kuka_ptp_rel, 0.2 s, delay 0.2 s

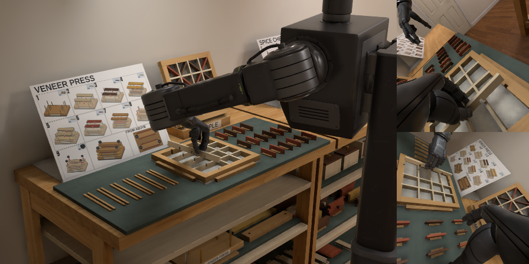R joints -38 62 38 118 83 -62 -24, 379 -414 163, 0 0 -100, 87 50 0, 81, tips 13 -11 103, 20 89 104, 5 90 105, -9 33 56, -18 32 50. L joints 69 9 -91 72 99 -55 -53, 466 -99 74, 0 4 -100, 28 96 4, 2, tips 13 -34 105, 18 -49 106, 3 -48 105, -8 -34 56, -18 -33 50. Torso joints 832. Base. Camera -320 1216 705, 48 -80 -35, -86 -51 0

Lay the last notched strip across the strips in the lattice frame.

L: PTP_REL {A1 -0.06, A2 -0.05, A3 0.00, A4 -0.07, A5 -0.04, A6 0.02, A7 -0.03}
L: GRIP(0.0)
